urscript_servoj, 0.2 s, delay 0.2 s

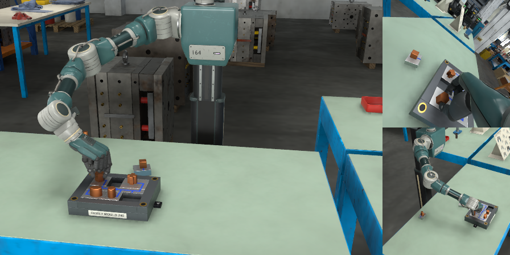R joints 69 41 -84 50 123 -75 -94, 595 -242 68, -4 3 -100, -4 100 3, 9, tips 15 31 124, 15 64 125, 7 45 63, -10 43 56, -22 42 51. Torso joints 746. Base. Camera 1720 230 698, -92 -15 -37, -17 99 1
servoj([1.2054, 0.7211, -1.4598, 0.8717, 2.1412, -1.3134, -1.6397])
rq_move(232)
set_thumb([0.015, 0.031, 0.124])
set_index([0.015, 0.064, 0.125])
set_middle([0.007, 0.045, 0.063])
set_ring([-0.010, 0.043, 0.056])
set_little([-0.022, 0.042, 0.051])
set_torso([0.746])
set_base([0.000, 0.000, 0.0000])

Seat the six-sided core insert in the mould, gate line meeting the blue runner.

servoj([1.2056, 0.7199, -1.4570, 0.8621, 2.1421, -1.3210, -1.6477])
rq_move(255)
set_thumb([0.019, 0.068, 0.106])
set_index([0.023, 0.024, 0.103])
set_base([0.000, 0.000, 0.0001])
